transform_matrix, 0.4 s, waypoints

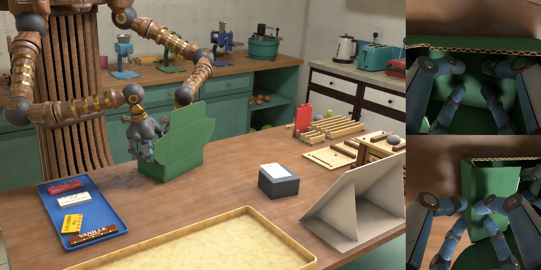R 659 -112 96, 2 25 -97, 68 71 19, 42, tips 0 -27 179, 19 -3 173, 4 35 180, -28 0 179. L 644 38 26, 1 -21 -98, -71 68 -15, 44, tips 0 31 178, 31 0 179, 0 -32 179, -33 -1 179. Base. Camera 1764 -1063 807, -61 69 -39, 75 67 2
right matrix: -0.731 0.682 0.015 0.659 0.664 0.705 0.249 -0.112 0.159 0.192 -0.968 0.096; gripper: 0.042; thumb: 0.000 -0.027 0.179; index: 0.019 -0.003 0.173; middle: 0.004 0.035 0.180; ring: -0.028 0.000 0.179
left matrix: -0.701 -0.713 0.010 0.644 -0.699 0.684 -0.210 0.038 0.143 -0.154 -0.978 0.026; gripper: 0.044; thumb: 0.000 0.031 0.178; index: 0.031 0.000 0.179; middle: 0.000 -0.032 0.179; ring: -0.033 -0.001 0.179
base: 0.000 0.000 0.000

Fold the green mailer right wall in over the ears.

right matrix: -0.727 0.686 -0.004 0.656 0.668 0.709 0.224 -0.109 0.157 0.161 -0.974 0.077; gripper: 0.038; index: 0.063 0.005 0.188; middle: -0.008 0.030 0.181
left matrix: -0.698 -0.716 0.001 0.641 -0.697 0.680 -0.226 0.038 0.161 -0.158 -0.974 0.012; gripper: 0.053; thumb: 0.000 0.041 0.182; index: 0.031 0.000 0.178; middle: 0.000 -0.032 0.178; ring: -0.046 0.005 0.184
